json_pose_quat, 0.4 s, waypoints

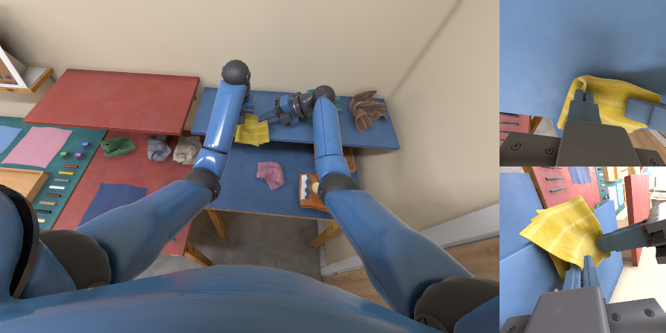R 658 20 1165, -1 84 -54, 8 54 84, 6. L 657 97 1170, 23 -1 -97, -2 -100 1, 2. Base. Camera 98 7 1754, 51 6 -86, 11 -99 0
{"right": {"position": [0.658, 0.020, 1.165], "rotation": [0.026, -0.032, -0.876, -0.481], "gripper": 0.006}, "left": {"position": [0.657, 0.097, 1.170], "rotation": [0.005, 0.993, -0.007, 0.116], "gripper": 0.002}, "base": [0.000, 0.000, 0.000]}

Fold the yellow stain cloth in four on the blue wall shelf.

{"right": {"gripper": 0.004}, "left": {"position": [0.658, 0.097, 1.168], "rotation": [0.006, 0.994, -0.007, 0.107], "gripper": 0.000}}
